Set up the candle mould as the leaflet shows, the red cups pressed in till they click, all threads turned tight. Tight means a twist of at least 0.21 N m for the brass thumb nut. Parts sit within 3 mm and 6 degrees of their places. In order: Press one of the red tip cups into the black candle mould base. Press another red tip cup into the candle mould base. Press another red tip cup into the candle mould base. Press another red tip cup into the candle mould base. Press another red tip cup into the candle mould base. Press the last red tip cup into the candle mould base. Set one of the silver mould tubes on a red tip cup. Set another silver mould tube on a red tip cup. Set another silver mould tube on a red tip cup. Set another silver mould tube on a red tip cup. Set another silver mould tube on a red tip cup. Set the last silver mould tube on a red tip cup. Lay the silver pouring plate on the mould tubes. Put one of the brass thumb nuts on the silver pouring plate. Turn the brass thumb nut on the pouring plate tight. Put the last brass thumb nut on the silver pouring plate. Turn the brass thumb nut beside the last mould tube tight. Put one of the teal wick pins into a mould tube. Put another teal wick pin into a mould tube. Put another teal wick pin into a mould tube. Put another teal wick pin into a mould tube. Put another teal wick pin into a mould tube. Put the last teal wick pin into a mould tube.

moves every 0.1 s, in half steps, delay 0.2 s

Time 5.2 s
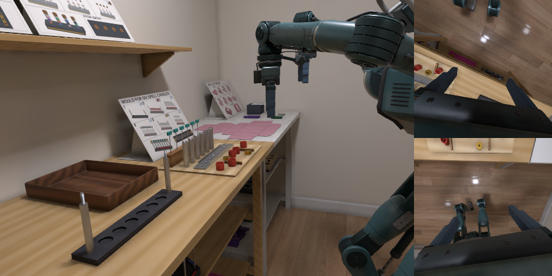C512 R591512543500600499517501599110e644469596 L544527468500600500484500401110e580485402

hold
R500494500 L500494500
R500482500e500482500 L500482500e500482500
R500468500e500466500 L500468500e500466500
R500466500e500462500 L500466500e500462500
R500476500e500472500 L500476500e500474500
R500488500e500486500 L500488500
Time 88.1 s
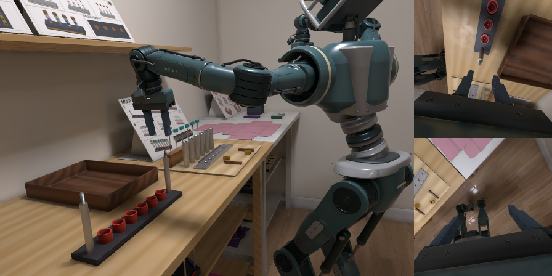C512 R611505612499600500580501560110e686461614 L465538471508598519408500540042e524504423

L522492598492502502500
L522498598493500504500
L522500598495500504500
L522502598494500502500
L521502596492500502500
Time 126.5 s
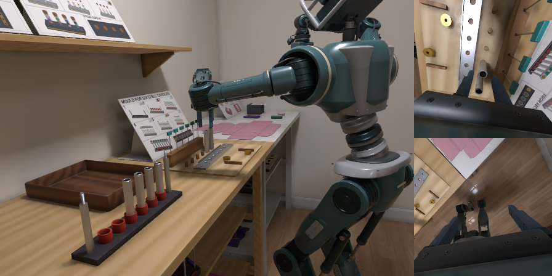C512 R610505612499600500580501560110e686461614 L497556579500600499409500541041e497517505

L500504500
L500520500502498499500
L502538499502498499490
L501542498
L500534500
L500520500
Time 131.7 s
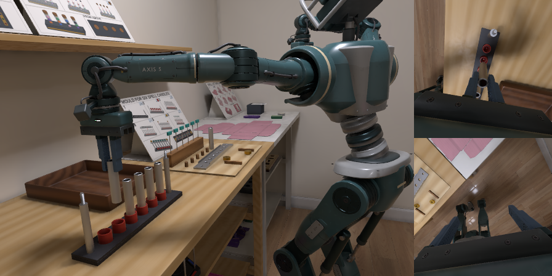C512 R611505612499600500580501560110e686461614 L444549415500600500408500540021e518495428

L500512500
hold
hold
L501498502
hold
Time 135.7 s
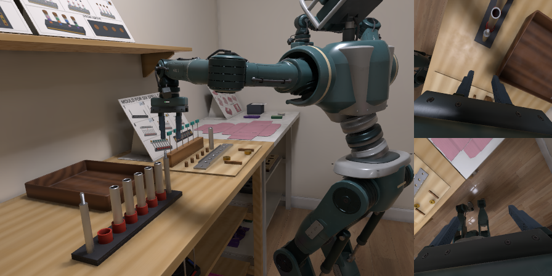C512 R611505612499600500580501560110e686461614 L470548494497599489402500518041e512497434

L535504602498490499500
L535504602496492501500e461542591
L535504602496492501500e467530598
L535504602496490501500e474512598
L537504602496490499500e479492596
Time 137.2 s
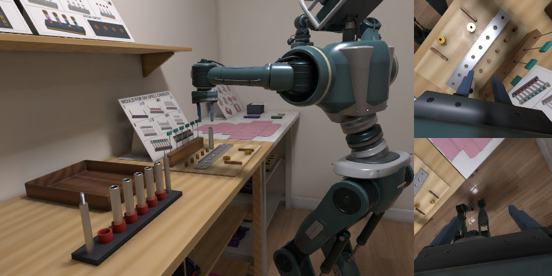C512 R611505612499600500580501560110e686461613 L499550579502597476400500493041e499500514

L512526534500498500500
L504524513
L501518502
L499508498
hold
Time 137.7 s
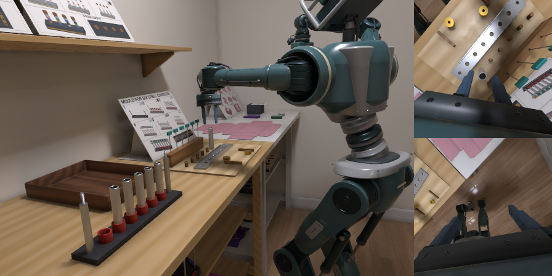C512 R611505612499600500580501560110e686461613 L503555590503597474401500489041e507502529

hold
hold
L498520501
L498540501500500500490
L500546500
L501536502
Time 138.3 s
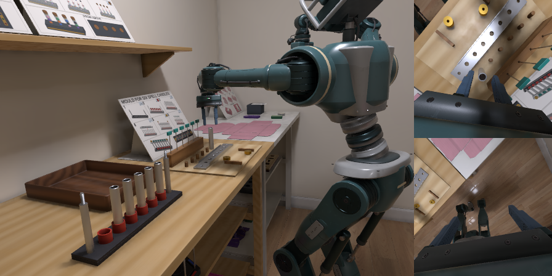C512 R611505612499600500580501560110e686461613 L503557590503597475401500489041e507504529

L500522500
hold
L500500500
L500500500500500500479
hold
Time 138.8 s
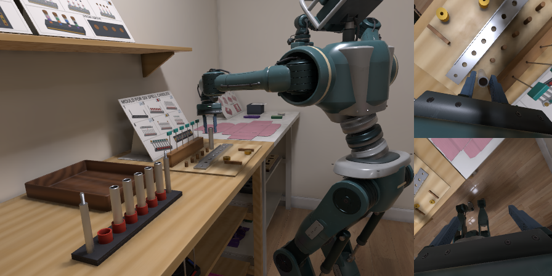C512 R611505612499600500580501560110e686461613 L502565590503597474401500489031e507508529

L500500500
hold
hold
hold
L500466500
L499432496e494462494
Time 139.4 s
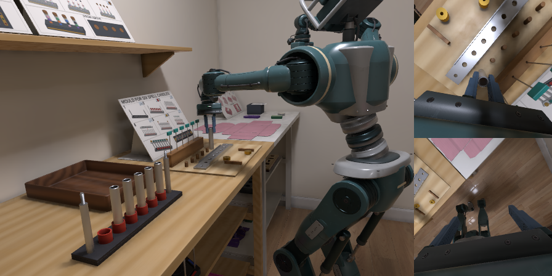C512 R611505612499600500580501560110e686461613 L502565590503597474401500489021e507508529

Re499502504 L487428471500502500500
L471446440500504500500
L458470419500506500500
L452486406500508500500
L451496402498508499500e465496406
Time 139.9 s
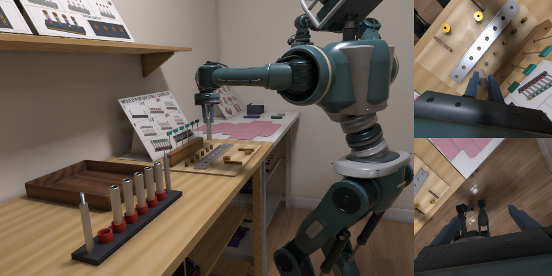C512 R611505612499600500580501560110e686461614 L500552584502597475400500491021e503501522

L451498400498508499500e473492404
L451498402498508501500
L451498402500508500500
L449496403500508500500
L451496402498508501500
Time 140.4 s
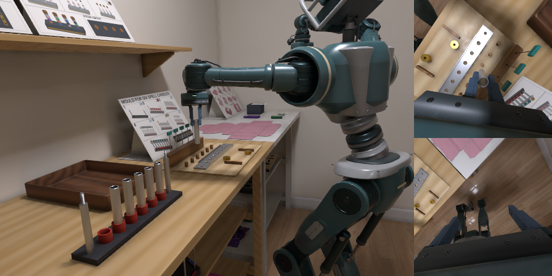C512 R611505612499600500580501560110e686462614 L486550557500597474400500499021e494500496

L452496404498508501500
L451496402500508500500
L451498402500508500500e515498418
L449498403498508501500
L451498402498508499500
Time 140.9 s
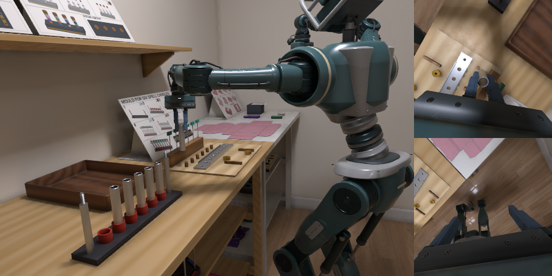C512 R611505612499600500580501560110e686462614 L473549529498597475400500507021e494501471

L451496402500506500500
L451496402500508500500
L451496402498508501500
L449498403498508501500
L449498403500508500500
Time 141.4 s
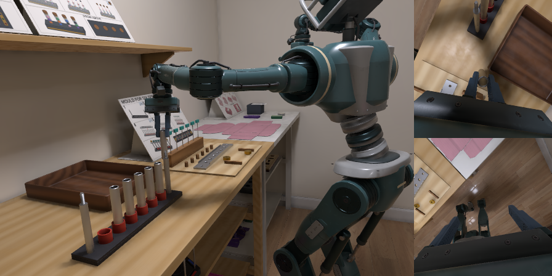C512 R611505612499600500580501560110e686461614 L459549502497597475401500514021e500502451

L451498402500508500500
L451496402498508501500
L452496404498508501500
L451496402500508500500
L451496402501508502500
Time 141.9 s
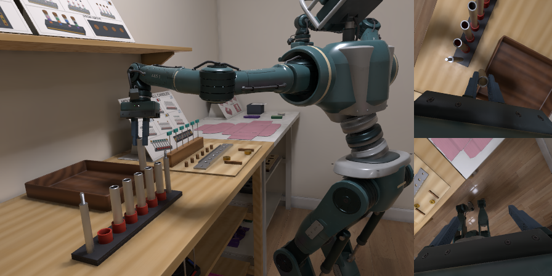C512 R611505612499600500580501560110e686461614 L445548474495597475402500522021e506503441

L449498403499508502500
L449498403498510501500
L452496404498510501500
L459496402500508500500
L471496398500508500500
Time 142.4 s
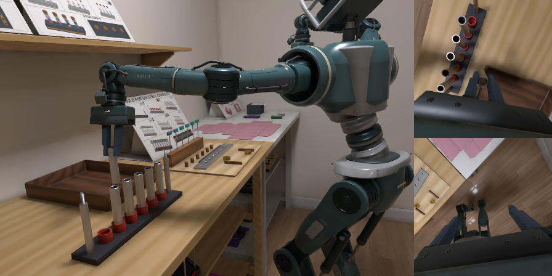C512 R611505612499600500580501560110e686461614 L432547447493597476404500529021e508503439

L498498398499508502500
L524500401499508502500
Re500500500 L543500407500508500500e544516445
L551504420500508500500
L541522443
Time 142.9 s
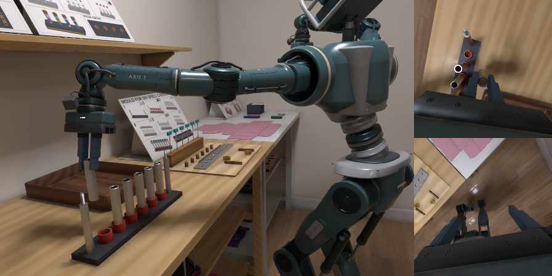C512 R610505612499600500580501560110e686461614 L429547418491597476407500536021e509503437

L525534467500502500500
L510532486
L503524495
L500512500
hold
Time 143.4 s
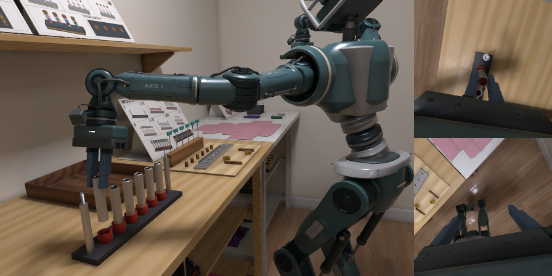C512 R611505612499600500580501560110e686461614 L438553404489597477408500540021e519507427

hold
L500516500
L499530498
L499526498
L500516500
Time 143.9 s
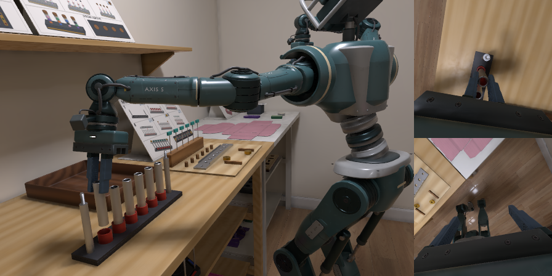C512 R611505612499600500580501560110e686461614 L438556404489597477408500540021e519507427

L500512500
L500510500
L500510500
L500510500
L500506500
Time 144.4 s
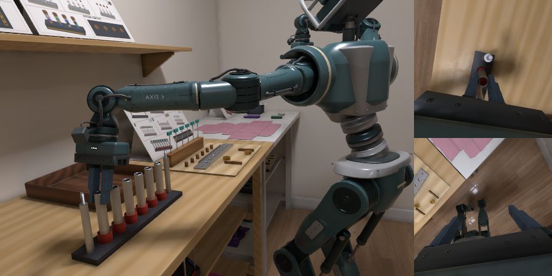C512 R611505612499600500580501560110e686461614 L438561404489597477408500540021e519508427

hold
hold
L500502500500500500510
L500502500500500500507
hold
hold
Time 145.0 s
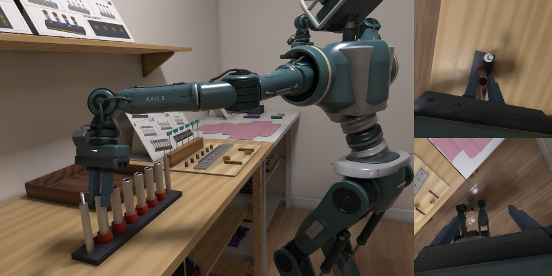C512 R611505612499600500580501560110e686461614 L438562404489597476408499540023e519508427

L501482504500500500510
L502452508
L512448532500500500510
L529472567501500498500e525508480
L540496590503500497500e528514477
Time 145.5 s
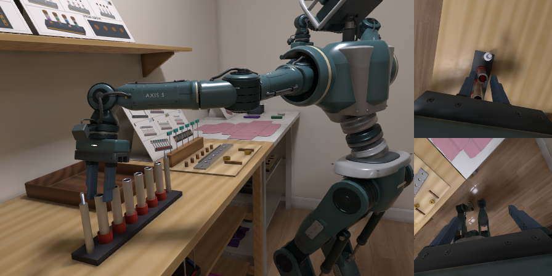C512 R610505612499600500580501560110e686461614 L438558405489597477408499540038e519507426

L545510599506500498500e527514479
L546514601506498498503e523510485
L544514602505498496500e513510494
L545516599505500496500
L543516600507500496500
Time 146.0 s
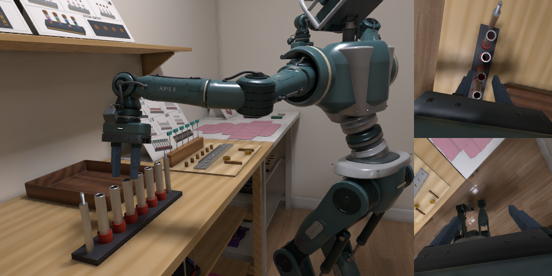C512 R610504612499600500580501560110e686462614 L448555428490597479408499540043e526510421

L546516601507498496504
L544514604
L543514600505500496500e483500512
L545514599507500496500e476500518
L546514601505498496503e473498521
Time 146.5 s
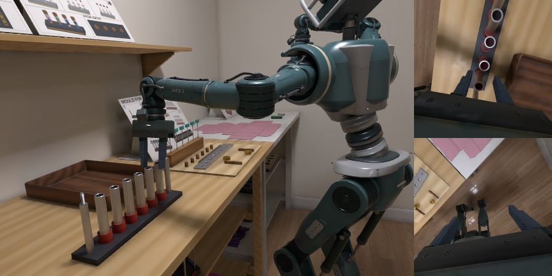C512 R611505612499600500580501560110e686461614 L460559456492598483408500539047e526510422

L543512600506498498500
L542512598506500498500
L544512597505500496500
L545514599505500496503
L543514600506500498500
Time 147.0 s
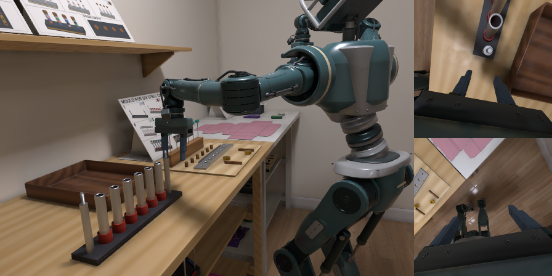C512 R611505612499600500580501560110e686461614 L472562484495599487408500538050e518509428

L542512598506498498500
L542512598506498498500
L542512598506500498503
L544512597505500496500
L542510598505500496500e465482584
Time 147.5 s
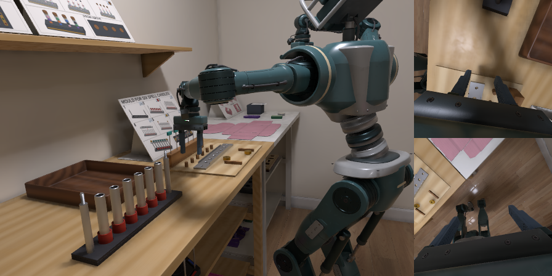C512 R611505612499600500580501560110e686461614 L484566511496600492407500537053e505504443

L543512600506500498500e468480587
L543512600506498498504
L543512600506498498500
L542512596506500498500
L540512590506500498500
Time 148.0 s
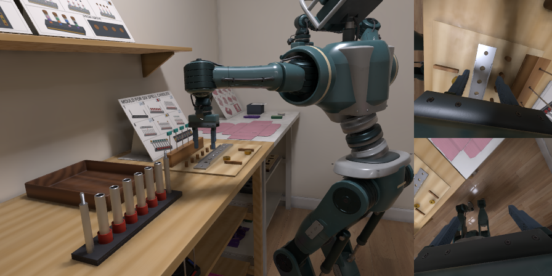C512 R611505612499600500580501560110e686461614 L496569539499600496407500537060e495500467

L534516575
L525524555504500499500e502506560
L514528531e502506535
L504526511e501508516
L500516500e501504504
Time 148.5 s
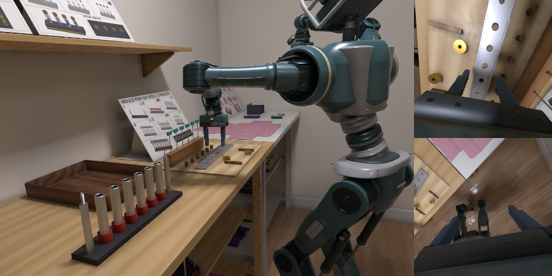C512 R611505612499600500580501560110e686461614 L506574561500600499407500536060e493501490

Le500502500
L500500500
hold
hold
L498514499500500500503
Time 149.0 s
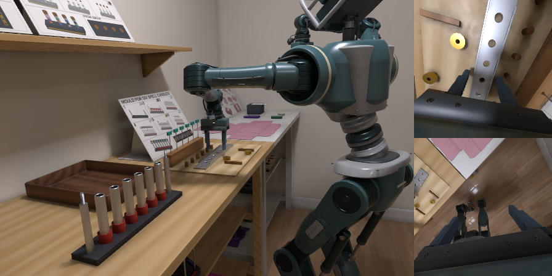C512 R611504612499600500580501560110e686461614 L507578563500600500407500536060e493502492

L496526499
L498530499500500500497
L499526498
L500516500
hold
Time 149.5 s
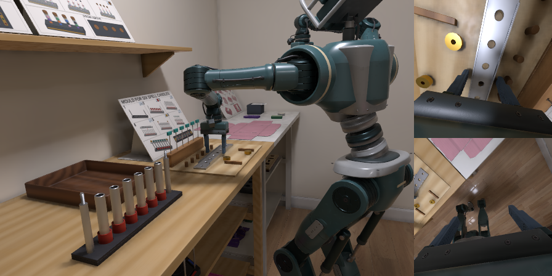C512 R611505612499600500580501560110e686461614 L506582563500600500407500536061e493504492

hold
L500500500500500500479
hold
hold
hold
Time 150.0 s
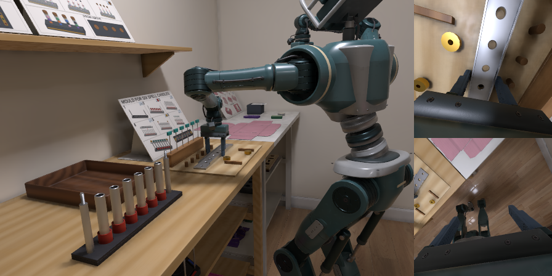C512 R611505612499600500580501560110e686461614 L506584563500600500407500536051e493505493

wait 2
L499466498
L495432491
L480420469
L463428440e500472425
L454438424e505478413
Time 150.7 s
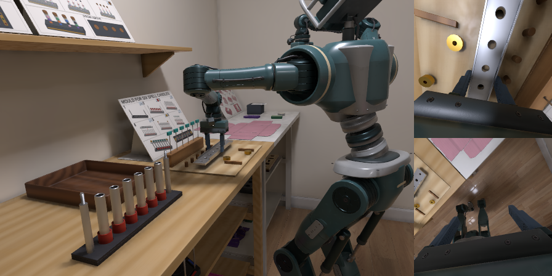C512 R610505612499600500580501560110e686461614 L505577562500600500407500536050e493502490

L452446418500502500500
L449450415
L449452415
L449450415
L449450415498500501500
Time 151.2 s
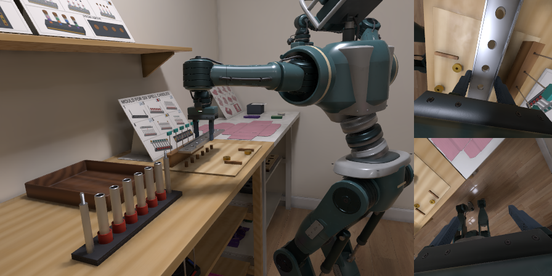C512 R610505612499600500580501560110e686461614 L493561541500600500407500537050e495499466

L447454416
L446458414
L445466410500500500500
L445476408
L445486408498500501500
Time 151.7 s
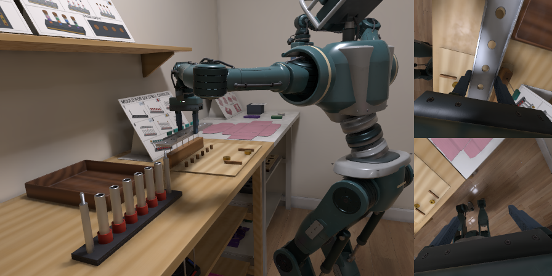C512 R610505612499600500580501560110e686461614 L480549518500600500407500538050e503502446

L442492407
L442494407e527520471
L444494406500500500500e520520477
L444492406500502500500
L444492406
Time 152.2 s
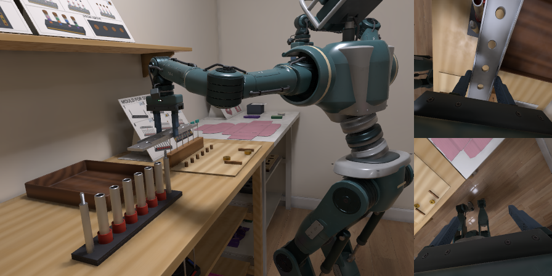C512 R610505612499600500580501560110e686462614 L464545492501600500408501538050e511507435

L442494407
L442492407
L444492406
L444492406
L446492412496502501500
